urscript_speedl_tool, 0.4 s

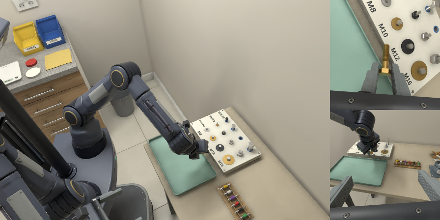R -199 760 292, 76 34 56, 61 -6 -79, 110. L 54 942 585, 37 86 35, 93 -33 -16, 21. Base. Camera 1023, -8 75 66, 99 11 0

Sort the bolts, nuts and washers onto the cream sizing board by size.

speedl(in_tool([0.000, 0.000, 0.000, 0.00, 0.00, 0.00]), a=5) # right
rq_move(0) # right
speedl(in_tool([0.106, 0.055, 0.021, -0.01, -0.37, -0.99]), a=5) # left
rq_move(255) # left
set_base([0.000, 0.000, 0.000])
